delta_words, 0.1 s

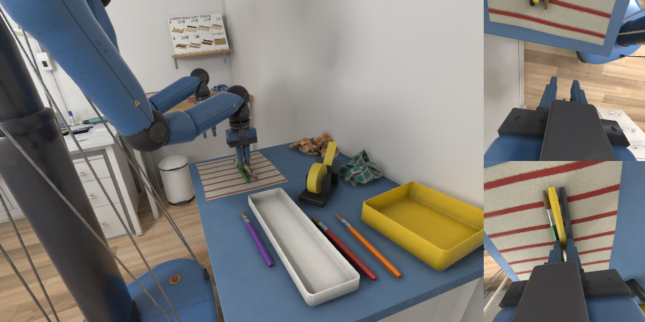R -28 364 767, 0 100 0, 96 0 28, 12. L -166 315 967, 4 98 -17, -96 -1 -28, 29. Base. Camera 397, -4 42 91, 100 10 0

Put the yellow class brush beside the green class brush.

R down 6 close 5 L right 0 B500500500
